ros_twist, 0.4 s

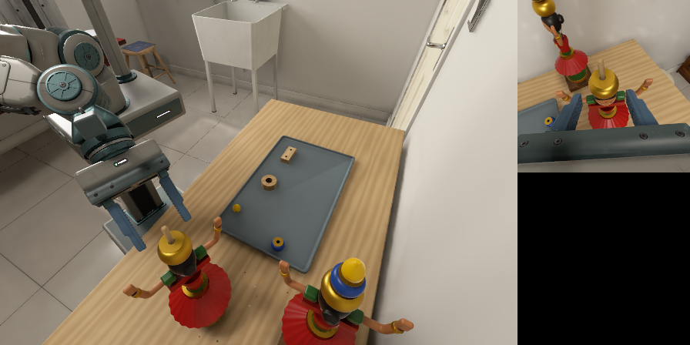R 630 -143 283, 76 -11 -64, -15 -99 0, 61. Base. Camera 870 -194 596, -46 52 -72, 76 64 -2

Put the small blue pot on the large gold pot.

twist: {linear: {x: -0.060, y: 0.150, z: -0.123}, angular: {x: -0.01, y: -0.05, z: -0.48}}
gripper: {position: 0.054}
cmd_vel: {linear: {x: 0.000, y: 0.000}, angular: {z: 0.000}}
